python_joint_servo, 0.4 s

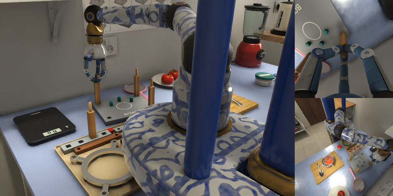R joints 43 84 85 78 -83 85 20, 624 -40 136, 3 2 -100, 97 26 3, 3, tips 0 -9 145, 9 5 146, -8 5 146. Torso joints 566. Base. Camera -299 485 526, 69 -60 -42, -65 -76 1
arm.servo_j([0.745, 1.460, 1.489, 1.360, -1.441, 1.480, 0.344])
arm.gripper.move(0.003)
arm.move_thumb(0.000, -0.009, 0.145)
arm.move_index(0.009, 0.005, 0.146)
arm.move_middle(-0.008, 0.005, 0.146)
torso.move(0.566)
base.move(0.000, 0.000, 0.000)

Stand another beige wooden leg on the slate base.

arm.servo_j([0.746, 1.463, 1.486, 1.362, -1.442, 1.477, 0.345])
arm.gripper.move(0.006)
arm.move_thumb(0.000, -0.010, 0.145)
arm.move_index(0.010, 0.005, 0.146)
arm.move_middle(-0.009, 0.005, 0.146)
